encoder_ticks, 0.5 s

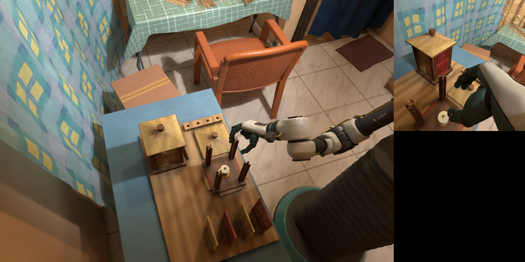R joints 18 10 108 -24 -91 79, 511 -371 265, 47 5 -88, 20 -98 6, 43, tips 15 19 124, 23 74 125, 6 80 125, -10 40 66, -22 39 60. Torso joints 431. Base. Camera 844 -23 1100, -23 -47 -85, -91 42 1
2251,2161,3282,1776,1015,2946,43,15,19,124,23,74,125,6,80,125,-10,40,66,-22,39,60,431,0,0,2048

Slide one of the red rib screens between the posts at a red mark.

2278,2110,3245,1889,1110,2746,23,16,30,123,23,64,124,6,66,124,-10,40,65,-21,39,60,431,0,0,2048
